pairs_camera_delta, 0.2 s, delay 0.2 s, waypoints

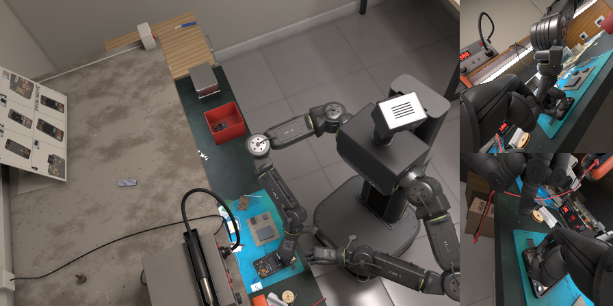R 233 409 1657, 13 56 82, -41 78 -47, 2, tips 14 29 88, 16 50 89, 5 37 59, -8 34 52, -18 33 48. L 290 376 1576, -48 36 80, 87 35 36, 0, tips 18 -37 68, 15 -38 104, 5 -37 63, -8 -34 56, -19 -32 50. Base. Camera 1657, -16 -50 -85

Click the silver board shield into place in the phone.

R: position x=-5 y=-14 z=-24 rotation rx=+0.1 ry=-0.3 rz=-0.1 grip=+2 thumb thumb_x=+0 thumb_y=-2 thumb_z=+3 index index_x=-1 index_y=+2 index_z=+3 middle middle_x=+0 middle_y=+0 middle_z=+4 ring ring_x=+0 ring_y=+0 ring_z=+3 little little_x=+0 little_y=+0 little_z=+2 | L: position x=-1 y=+0 z=+0 rotation rx=-0.1 ry=+0.0 rz=-0.1 thumb thumb_x=+0 thumb_y=+0 thumb_z=+0 index index_x=+0 index_y=+0 index_z=+0 little little_x=+0 little_y=+0 little_z=+0 | base forward=+0 left=+1 turn_left=+0.0
